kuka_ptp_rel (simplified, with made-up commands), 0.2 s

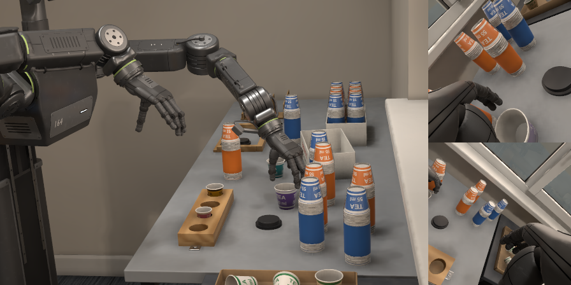R joints 136 58 -121 127 -101 69 -110, 471 -204 274, 0 0 -100, 100 0 0, 81, tips 13 -10 103, 18 89 104, 3 90 105, -11 90 102, -24 88 86. L joints 91 25 -110 74 74 -39 37, 652 82 70, -1 1 -100, -91 41 1, 70, tips 13 2 105, 20 -80 106, 5 -81 106, -8 -34 55, -18 -33 50. Torso joints 686. Base. Camera 1116 -1492 653, -36 89 -28, 93 36 -7

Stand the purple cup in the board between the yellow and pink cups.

L: PTP_REL {A1 -1.35, A2 -0.47, A3 -0.05, A4 -0.96, A5 -0.99, A6 0.87, A7 0.29}
L: GRIP(69.4)
L: SET_middle({middle_x 0.0, middle_y 1.1, middle_z 0.0})
